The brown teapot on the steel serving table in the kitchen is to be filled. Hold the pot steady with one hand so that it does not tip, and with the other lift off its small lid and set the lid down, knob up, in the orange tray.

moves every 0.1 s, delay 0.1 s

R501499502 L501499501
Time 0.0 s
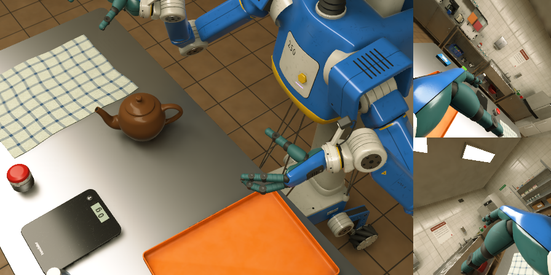C552 R424707509431499428431473567096t515488623i521606624m504606625e485785571 L526722408412506548545477586096t515512623i521394624m504394625e637775409

Rt500499499i500502499
Rt500492497i500509496m500505498
Rt498485492i500513492m500514492
Rt499480487i500521486m500518487
Rt500484487i500518485m500518486
Rt500490490
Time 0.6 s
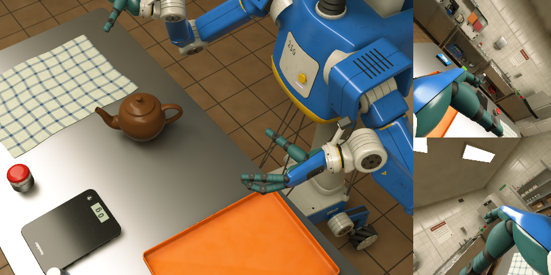C552 R424707509431499428431473567096t514474616i521618617m504618618e485785571 L526722408412506548545477586096t515512623i521394624m504394625e637775409

Rt501494494i500505495m500506495
hold
hold
Lm500502500
Li498500500m500519499
Li496500500m500544485
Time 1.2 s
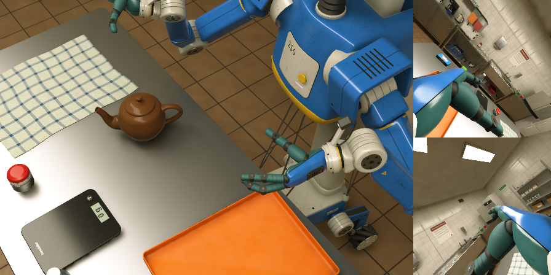C552 R424707509431500428431473567096t515464606i521630607m504630608e485785571 L526722408412506548545477586096t515512623i521394624m504394625e637775409

Li495500500m501555462
Lm502541456
Li498500500m502518469
Lm501504487
Lm500501494
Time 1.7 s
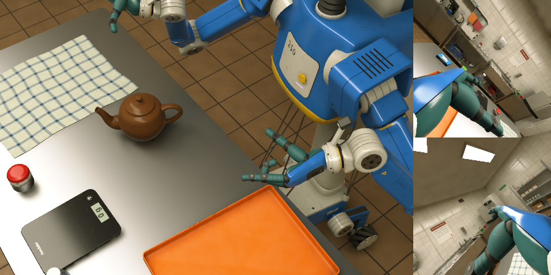C552 R424707509431499428431473567096t515464606i521630607m504630608e485785571 L526722408412506548545477586071t515512623i516396624m506456582e637775409

L500499502t500499500i499501500m500500495
R502505503501498499500 L494501507498501500500t500489501i499511501
R505514505503495497500 L485503515496504499500t500486501
R507524509506492495500 L474506524494506497500t500485501i500514501
R508530511508490494500 L466509531492508496500t500487500i501513500
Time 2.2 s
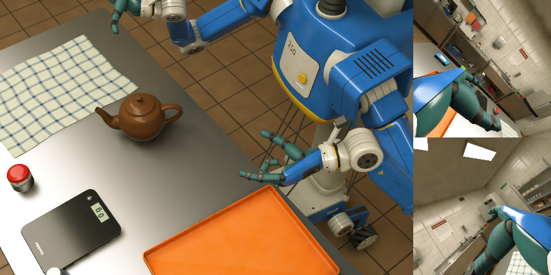C552 R425710509433502426428473565096t515464606i521630607m504630608e486786573 L524723410413507549547479586057t515503624i515404625m506456574e635774408

R509533512509489493500e516508538 L461512535491509496500t500487500i501513500
R510533511509489493500e516505539 L460513536491509496500t500498500i500501500
R511533511509488493500 L460513536491509496500t500488500i500510500m500500499
R511533510509488493500 L461513537491509496500t500497500i500505500m500500501
R511533509508488493500 L462514536491509496500m500500501
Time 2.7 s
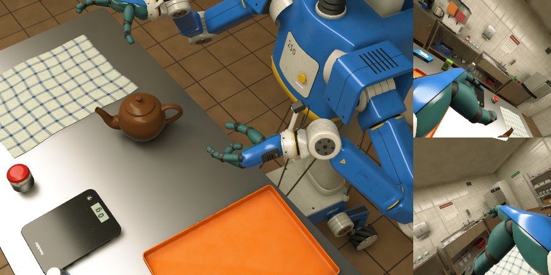C552 R430727514448520417415474546096t515463606i521630607m504630608e494790591 L505730426422521560558487580037t515489625i515417626m506456574e623764397

R511533508508489492500 L463514536491509496500t500496499i500506499m500500501
R512534507509488492500 L463515537491509496500t501484497i501517497m500500497
R512533507509488493500e516493532 L463516538491509496500t500496500i500504500m500500499
R512534506509488493500e516492530 L463517539491509496500t499505501i499493501
R512533505509489493500e514491526 L464517539491510495500t499509501m500500502
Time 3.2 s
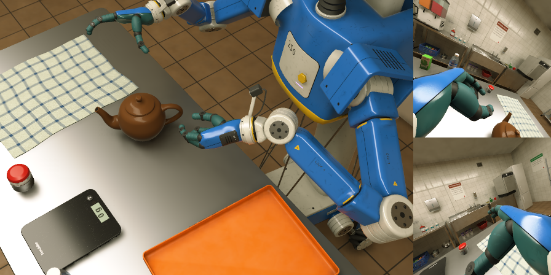C552 R436744517469539413405479525096t515463606i521630607m504630608e503790606 L486738444434535567569494572015t516475623i516434624m506456573e598758390

R512533503509489493500 L466519540491510495500m500500501
R513534501509488493500 L467520540491509496500i500498500
R513534499509488492500 L468522540491509496500
R512534497509488492500 L469523539491509496500
R511532495509489493500 L473524536491509496500
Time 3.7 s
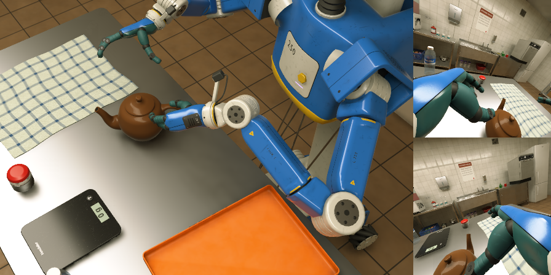C552 R443762518492554416401489503096t515463606i521630607m504630608e509786617 L469749463448550570580498560029t515484624i515422625m506457574e571761395

R509530492508490494500 L478524532492508497500
R508524491506492495500 L485521524495506498500
R506519491504495497500 L491517517
R505511493 L497510509499501500500
L500504504
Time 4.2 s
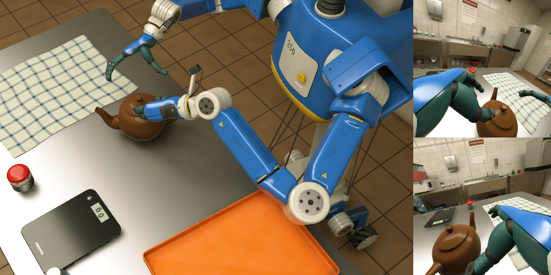C552 R447777515510564423401500487096t515463606i521630607m504630608e508783619 L459760478460560569586500551029t515484624i515422625m506457574e557763403

hold
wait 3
L502498499
R502498499
L502498499
hold
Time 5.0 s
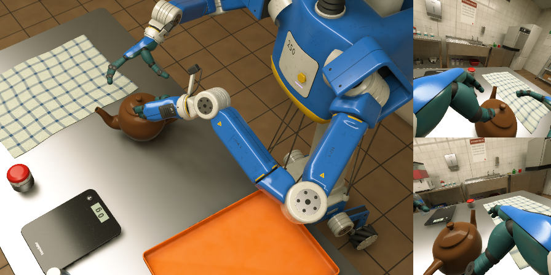C552 R448778514510564424401500487096t515463606i521630607m504630608e508784618 L459761478460560569586500551029t515484624i515422625m506457574e556764404

hold
R502500498
R503506489 L500502502
R505513479 L498504505
R505518473 L497506507
R505518473 L496506507
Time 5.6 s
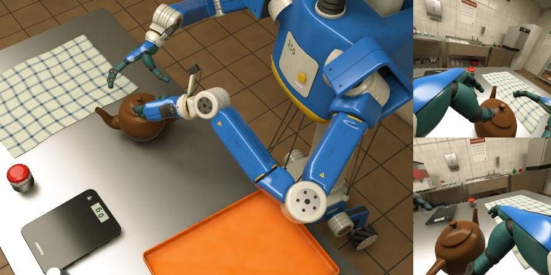C552 R449780510510564424401500487096t515463606i521630607m504630608e507786615 L458762479460560569586500551029t515484624i515422625m506457574e556764404

R505515479 L497506506501499500500
R504510485 L497505506e496502504
R503505492
hold
hold
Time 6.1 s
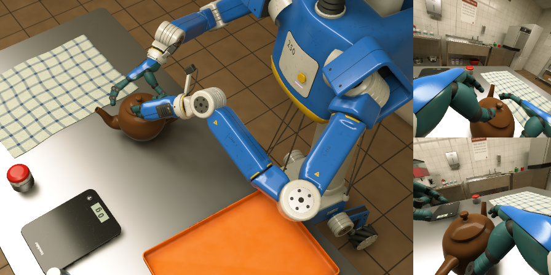C552 R450787501510564424401500487096t515463606i521630607m504630608e507791608 L456765482459560569586500551029t515484624i515422625m506457574e553766407

hold
Rt500505505i500495505m500495505 L499503506t500495500i500505500
L496507512
Ri500495504m500495504 L494510516t500499500i500501500
Rt500503503i500493505m500494504 L494510515t501495500i501504500m500500499
Rt500503502m500494504 L494510515499500500500t500499500i500502500m500499500
